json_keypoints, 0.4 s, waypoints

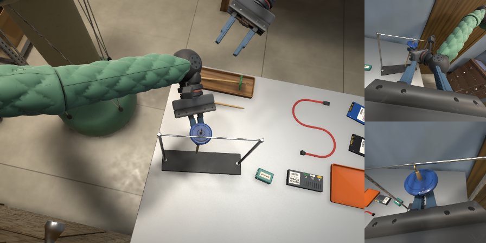R 823 253 1036, 87 -26 -41, -29 -96 0, 6. L 668 420 1170, 36 -86 -36, -87 -45 20, 46. Camera 985 96 1758, -30 18 -94, 49 87 1
{"right": {"points": [718.5, 285.2, 1085.8, 826.9, 266.0, 1036.2, 819.2, 240.8, 1036.1]}, "left": {"points": [625.3, 523.3, 1213.4, 639.8, 405.4, 1176.5, 696.8, 434.7, 1163.2]}}

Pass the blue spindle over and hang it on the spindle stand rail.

{"right": {"points": [730.5, 278.8, 1086.5, 837.6, 256.6, 1036.2, 831.7, 237.4, 1036.1]}, "left": {"points": [624.4, 523.5, 1213.5, 639.0, 405.4, 1177.1, 696.0, 434.9, 1163.5]}}
